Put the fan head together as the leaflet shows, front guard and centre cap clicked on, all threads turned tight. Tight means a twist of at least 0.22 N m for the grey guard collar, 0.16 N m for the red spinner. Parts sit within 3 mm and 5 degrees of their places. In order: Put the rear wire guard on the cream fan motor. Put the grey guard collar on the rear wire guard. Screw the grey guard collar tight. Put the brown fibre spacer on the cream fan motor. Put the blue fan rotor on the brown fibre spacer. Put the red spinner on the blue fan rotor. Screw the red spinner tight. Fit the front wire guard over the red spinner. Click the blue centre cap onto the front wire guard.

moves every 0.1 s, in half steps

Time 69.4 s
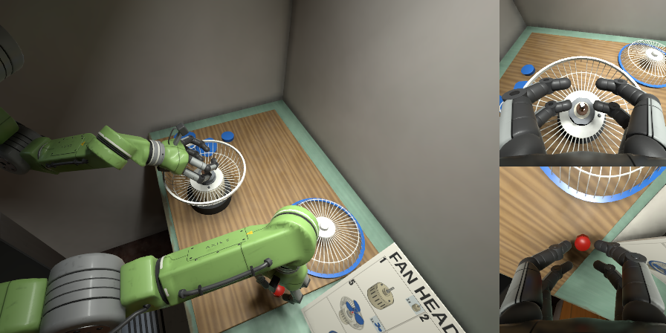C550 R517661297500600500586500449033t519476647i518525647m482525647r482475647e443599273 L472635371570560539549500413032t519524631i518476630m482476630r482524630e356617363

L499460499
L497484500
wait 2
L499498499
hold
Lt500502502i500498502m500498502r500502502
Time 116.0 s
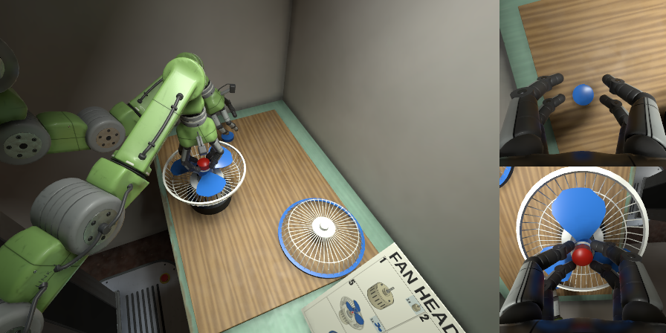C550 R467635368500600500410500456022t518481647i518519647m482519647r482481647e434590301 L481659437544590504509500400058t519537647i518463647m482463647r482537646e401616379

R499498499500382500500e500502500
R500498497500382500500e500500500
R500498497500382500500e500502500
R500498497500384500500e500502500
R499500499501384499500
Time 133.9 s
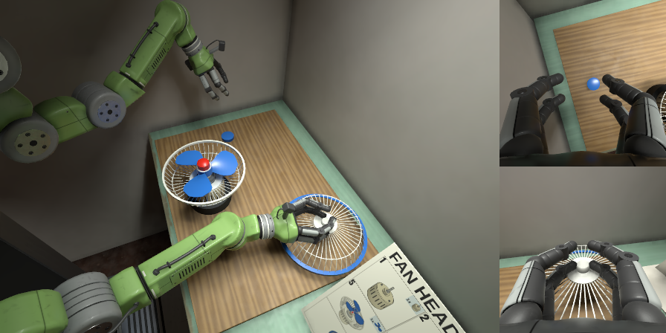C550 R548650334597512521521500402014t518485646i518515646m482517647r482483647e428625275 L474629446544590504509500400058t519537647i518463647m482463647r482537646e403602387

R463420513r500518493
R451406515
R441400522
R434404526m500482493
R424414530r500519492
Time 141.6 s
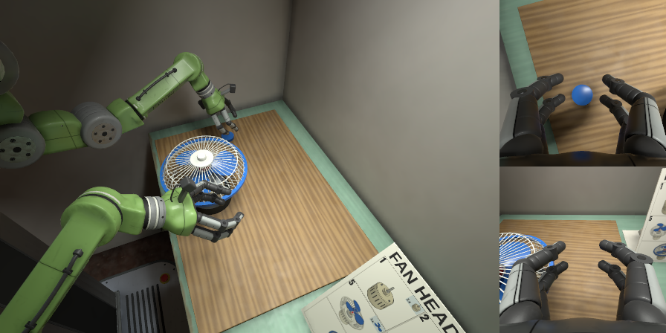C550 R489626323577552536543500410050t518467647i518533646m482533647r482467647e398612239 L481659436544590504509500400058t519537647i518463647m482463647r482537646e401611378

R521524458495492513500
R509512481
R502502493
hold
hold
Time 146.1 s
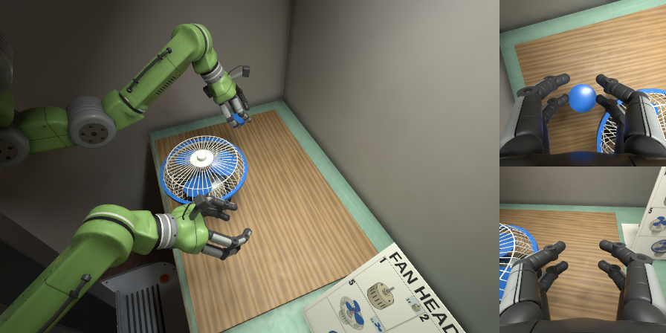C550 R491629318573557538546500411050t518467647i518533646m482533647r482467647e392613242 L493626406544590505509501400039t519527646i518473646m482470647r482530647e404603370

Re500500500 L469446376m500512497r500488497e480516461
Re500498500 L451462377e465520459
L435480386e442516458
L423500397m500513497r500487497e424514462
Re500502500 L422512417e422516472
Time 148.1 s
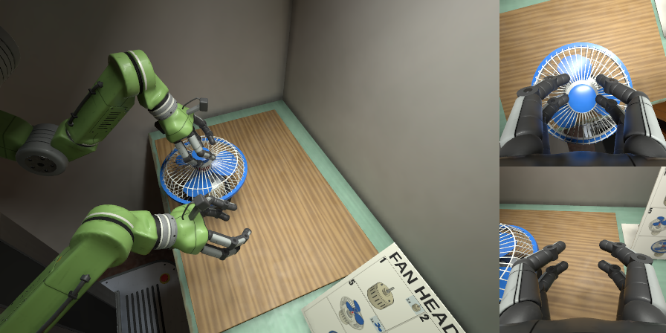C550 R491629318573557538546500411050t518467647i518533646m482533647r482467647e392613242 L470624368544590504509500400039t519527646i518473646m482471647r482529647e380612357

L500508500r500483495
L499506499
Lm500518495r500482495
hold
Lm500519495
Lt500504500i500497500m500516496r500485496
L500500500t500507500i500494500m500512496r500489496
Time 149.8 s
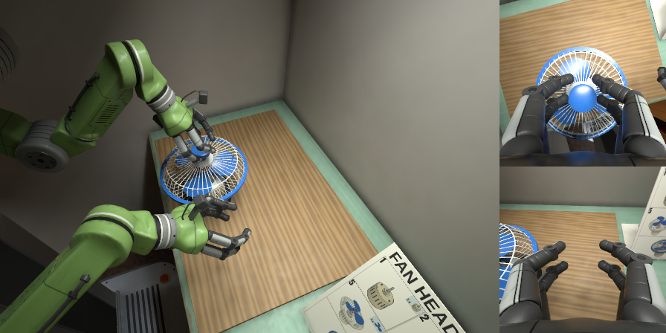C550 R491629318573557538546500411050t518467647i518533646m482533647r482467647e392613242 L471619368544590504509500400023t519519646i518480647m482469647r482532646e382609357

Lt500487493i500522489m500530489r500470490
L497502500t500478487i500534479m500544479r500456480
L499504499t500478487i500532479m500547475r500453476
Lt500487493i500517489m500543478r500457479
L500502500t500494497i500508496m500535485r500465486
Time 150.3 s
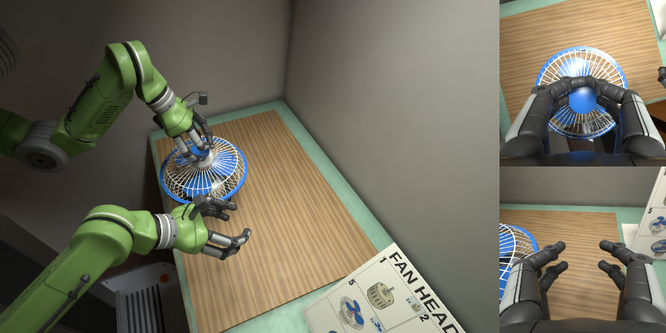C550 R491629318573557538546500411050t518467647i518533646m482533647r482467647e392613242 L471620368544590504509500400000t519508641i518499638m482473646r482528645e382609357

Lt500501500i500499501m500526491r500474492
L499502501t500507502i500490504m500516496r500484496
Lt500514504i500481507m500506499r500494499
L499504499t500508503i500488505m500511498r500488498
L499504499t500491496i500512494m500530489r500470489
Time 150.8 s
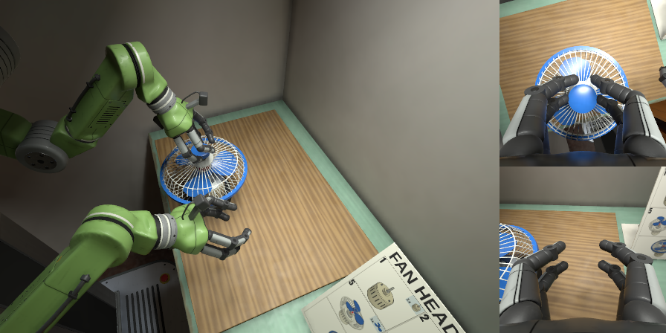C550 R491629318573557538546500411050t518467647i518533646m482533647r482467647e392613242 L471620368544590504509500400020t519520644i518484644m482471646r482529646e382609357

L500504500t500474487i500534479m500546476r500454477
L499506501t500476487i500532479m500547474r500453475
L499508501t500486492i500519488m500546475
L499510499t500492496i500511494m500539482r500461482
L500510500t500499499i500502499m500531488r500469488
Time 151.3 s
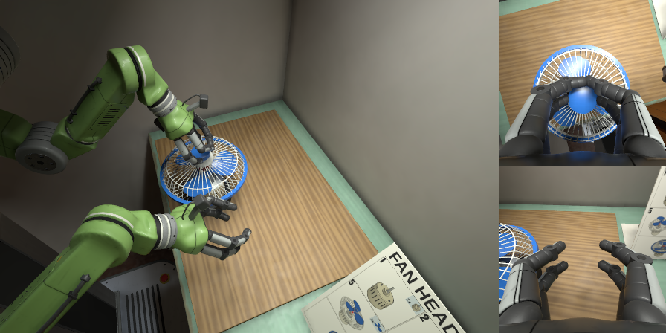C550 R491629318573557538546500411050t518467647i518533646m482533647r482467647e392613242 L471622368544590504509500400000t519508640i518498637m482473646r482528646e381610357

L500510500t500505502i500494503m500521494r500479494
L499508501t500512504i500485506m500511498r500489498
L499510499t500515505i500479508m500503500r500497500
Re500498500 L499510499t499500500i500499500m500521493r500479494e500512500
L499510499t500481491i500524486m500539482r500461483
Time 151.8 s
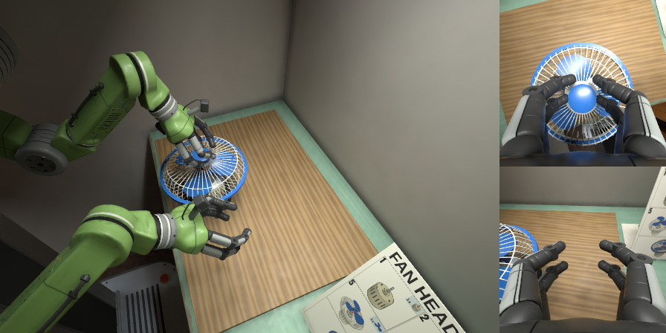C550 R491629318573557538546500411050t518467647i518533646m482533647r482467647e392613242 L471625368544590504509500400023t519521644i518482644m482471647r482529646e380612357

L500508500t500472485i500537476m500548474r500453475
Lt500481490i500526484m500547475
Lt500490495i500514493m500544479r500457479
Lt500496498i500506498m500536485r500465485
L500504500t500502501i500498502m500527491r500474491
L500494500t500509503i500489505m500517496r500484496
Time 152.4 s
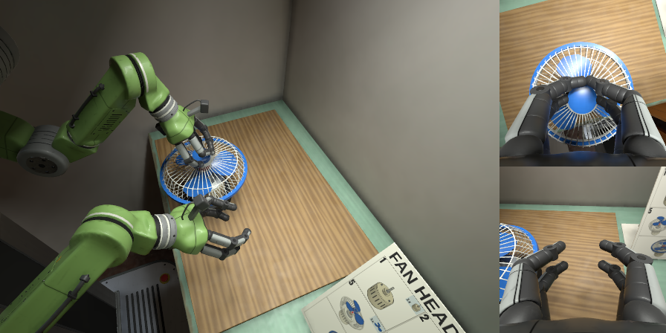C550 R491629318573557538546500411050t518467647i518533646m482533647r482467647e392612242 L471625368544590504509500400000t519511641i518497638m482472646r482528646e381613357

L500480500t500514505i500480507m500506499r500495499
L500472500t500508503i500488504m500512497r500489497
L499472499t500490496i500512494m500531489r500470489
L499482499t500474487i500534480m500546477r500454477
Lt500476487i500532480m500547475r500453475
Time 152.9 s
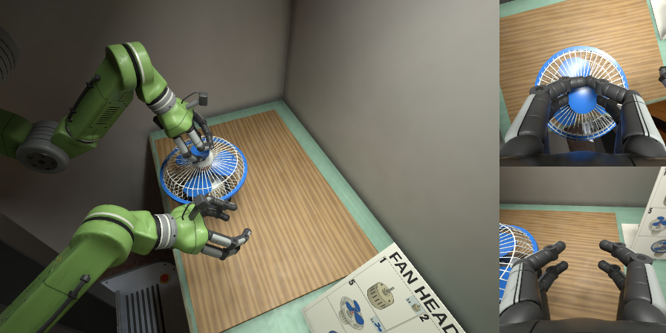C550 R491629318573557538546500411050t518467647i518533646m482533647r482467647e392612242 L471620368544590504509500400000t519509640i518497637m482472646r482528646e382610357

Lt500487493i500518489r500454476
Lt500493496i500510495m500539482r500461482
Lt500499500i500502500m500531488r500469489
Lt500506503i500493504m500521494r500479494
L499500501t500512504i500484506m500511497r500489497
L500500503t500515505i500479508m500503500r500497500
Lt500499500i500500499m500521494r500479494
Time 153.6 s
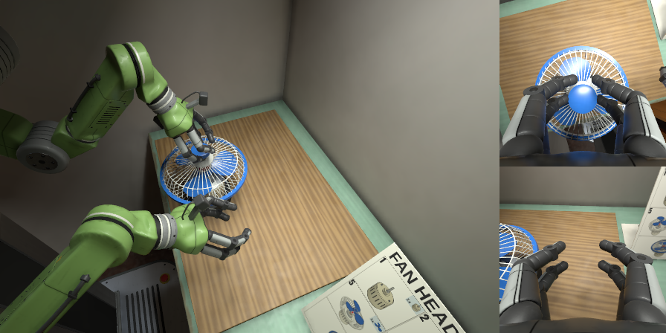C550 R491629318573557538546500411050t518467647i518533646m482533647r482467647e392612242 L471620368544590504509500400019t519520644i518485643m482471646r482529646e382610357

Lt500481491i500525486m500539483r500461483
Lt500472485i500537476m500547474r500453474
Lt500481490i500525484r500453475
Lt500490495i500513493m500542479r500458479
Lt500497499i500505499m500534486r500466486
Lt500503502i500497503m500525492r500475492
Lt500518507i500476510m500505501r500494501
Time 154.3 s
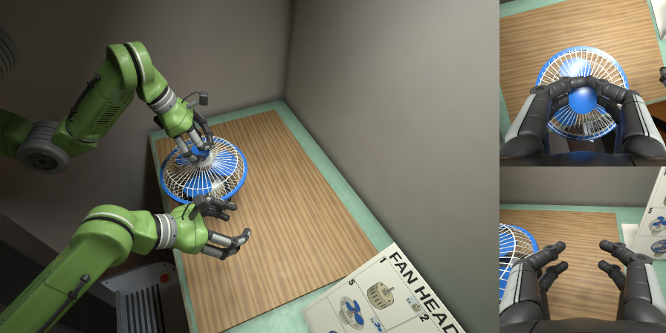C550 R491629318573557538546500411050t518467647i518533646m482533647r482467647e392612242 L471620368544590504509500400000t519510641i518497638m482472646r482528646e382610357

L499496499m500506501r500493501
Lt500517504i500476506m500502500r500497500
Lt500514500i500482501m500496499r500503499
Lt500510500m500495499r500505499
Li500493500m500495499r500506499
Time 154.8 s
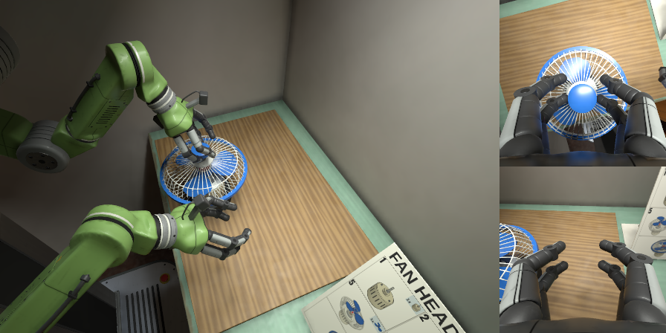C550 R491629318573557538546500411050t518467647i518533646m482533647r482467647e392612242 L471620368544590504509500400053t519535646i518466647m482468647r482531647e382609357

hold
Lr500502500
L499504501t499500500
L499512501i500501500
L500520500t500499500
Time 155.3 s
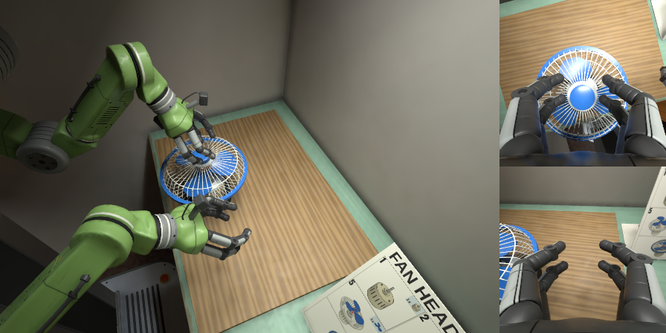C550 R491629318573557538546500411050t518467647i518533646m482533647r482467647e392612242 L471621368544590504509500400057t518536647i518464647m482465647r482536647e382610357

L500522500
L500520500
L499512501
L499506499
hold
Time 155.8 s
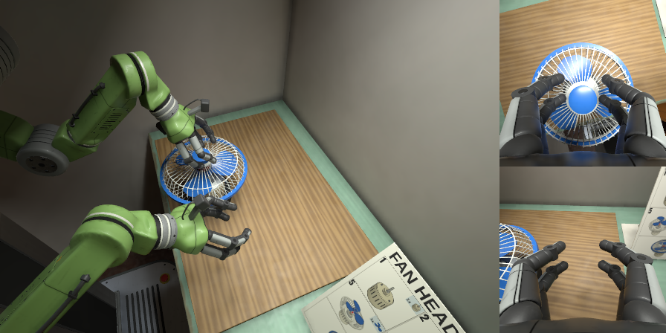C550 R491629318573557538546500411050t518467647i518533646m482533647r482467647e392612242 L471625368544590504509500400055t519535647i518465647m482465647r482535647e381612357

hold
Lt500498500i500502500m500502500r500498500
Lt500495500i500505500m500505500r500495500
Li500505500r500495500
Lt500495500i500505500m500505500r500495500
Li500505499m500505499r500495499
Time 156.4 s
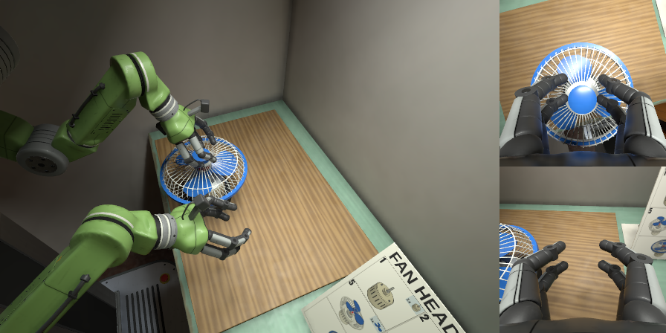C550 R491629318573557538546500411050t518467647i518533646m482533647r482467647e392612242 L471625368544590504509500400044t519530647i518470647m482469647r482531647e381612357

Lt500489497i500516496m500516496r500484496
Lt500483495i500525492m500527492r500474492
L499496501t500501500i500498501m500502500r500499500
L499492501i500489503
L497490500t500510503r500499500
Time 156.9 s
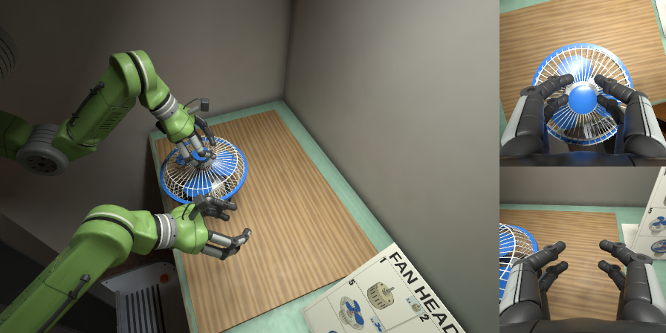C550 R491629318573557538546500411050t518467647i518533646m482533647r482467647e392612242 L471624368544590504509500400034t519526646i518476646m482470646r482530647e381612357

L499492499m500502500r500497500
L500494500
L500496500m500503500r500496500
Lr500496500
Lm500504500
Lm500505500r500495499
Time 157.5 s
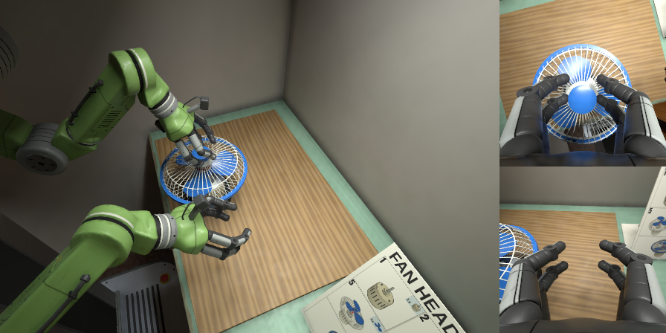C550 R491629318573557538546500411050t518467647i518533646m482533647r482467647e392612242 L471623368544590504509500400040t519528646i518472646m482470647r482530647e381611357

L500494500
L500488500m500505499
L500484500r500495499
L497484500m500506499r500494499
hold
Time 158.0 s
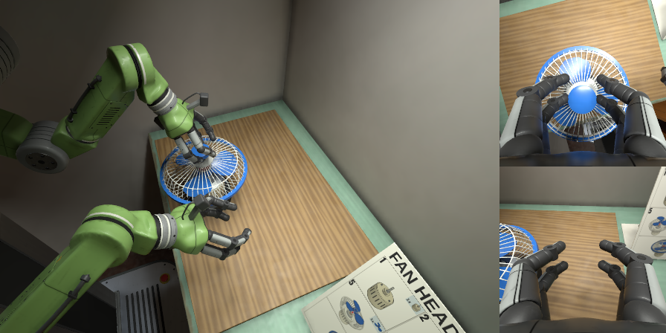C550 R491629318573557538546500411050t518467647i518533646m482533647r482467647e392612242 L471620368544590504509500400040t519528646i518472646m482470647r482529647e382609357

Lm500506498
Lm500507498
L500498500r500493498
hold
hold
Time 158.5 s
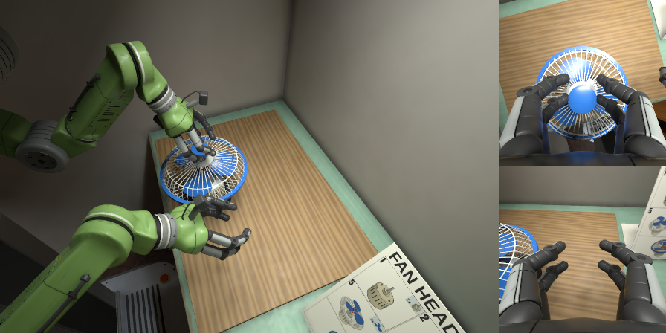C550 R491629318573557538546500411050t518467647i518533646m482533647r482467647e392612242 L471620368544590504509500400040t519528646i518472646m482471647r482529647e382609357

L500502500m500507498
L500508500m500508498r500493498
L501514501r500492498
L501516501
L501514501e499512499
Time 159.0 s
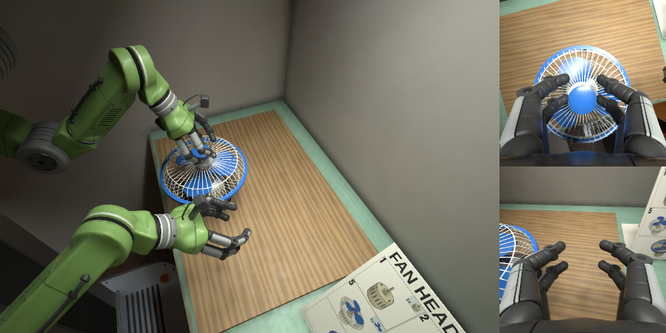C550 R491629318573557538546500411050t518467647i518533646m482533647r482467647e392612242 L471623368544590504509500400040t519528646i518472646m482471646r482529646e382610357

Re501502501 L500510500e500512500
L497510500m500509498e499508499
L497508500r500491498e496504498
L499510501e496504498
L500506500m500509499r500490499e499504499
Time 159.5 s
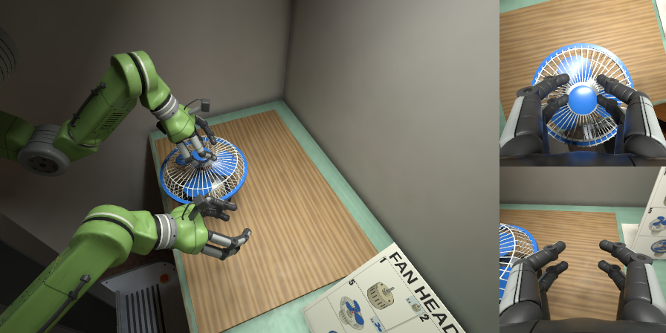C550 R491629318573557538546500411050t518467647i518533646m482533647r482467647e392613242 L471625368544590504509500400040t519528646i518472646m482471646r482529646e381612357

Le500504500
hold
hold
Lt500503500i500497500m500506498r500493498
L500500500t500506500i500494500m500503499r500496499
Lm500502499r500497499
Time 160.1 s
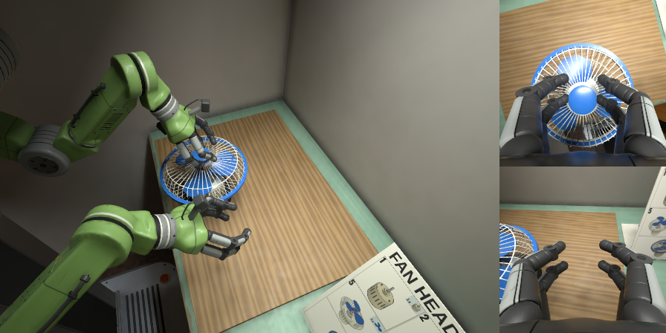C550 R491629318573557538546500411050t518467647i518533646m482533647r482467647e393613242 L471625368544590504509500400045t519531647i518470646m482471646r482530647e381612357

L500496500m500502499r500497499
L497486500m500501499r500498499
L496476498t500497500i500503500m500502500r500497499
L497472500t500492500i500508500m500500501r500499500
L499476499t500488500i500511500r500500501
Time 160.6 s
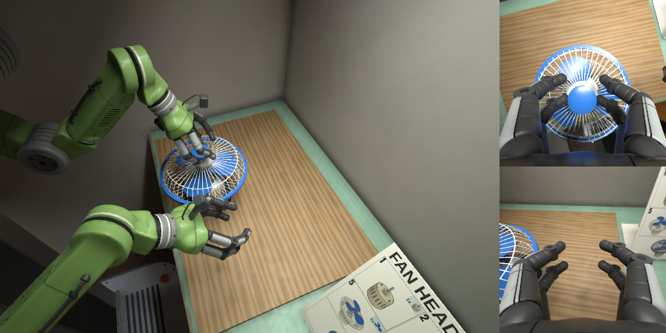C550 R491629318573557538546500411050t518467647i518533646m482533647r482467647e393613242 L471622368544590504509500400048t519532646i518468646m482469646r482530646e382610357

L499484499t500488500i500511500m500499500
Lt500489500i500511500m500500499
L500498500t500499499i500504499m500508498r500493498
L500500500t500491495i500516493m500524493r500477493
L500502500t500481489i500530483m500539484r500461483
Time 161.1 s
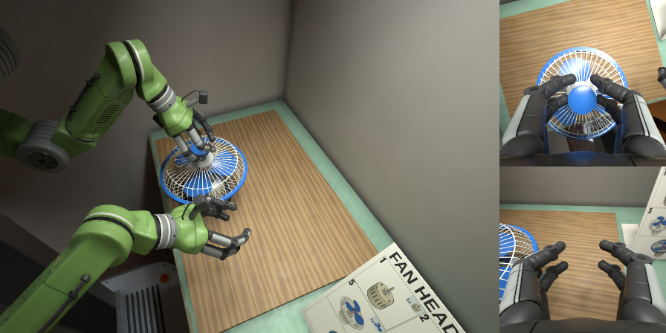C550 R491629318573557538546500411050t518467647i518533646m482533647r482467647e393613242 L471619368544590504509500400017t519517645i518484645m482471646r482529646e383609357

Lt500474485i500536477m500548475r500453475
L499502501t500483490i500524485r500453475
L499502501t500490495i500513493m500540482r500460481
Lt500497498i500504498m500531488r500468488
L499502499t500504501i500495502m500522493r500478493
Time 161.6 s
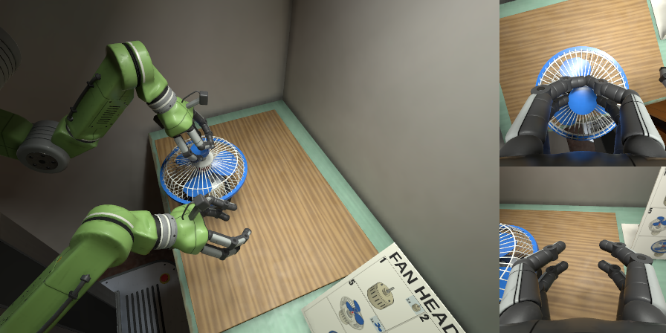C550 R491629318573557538546500411050t518467647i518533646m482533647r482467647e393613242 L471620368544590504509500400000t519508641i518498638m482472646r482528646e382609357

L499502499t500510503i500486505m500512497r500488497
L499504499t500514505i500480507m500504500r500496499
L500504500t500499500i500499500m500521494r500478493
L500504500t500482491i500524487m500539483r500461483
L499504501t500473485i500536477m500548474r500452474
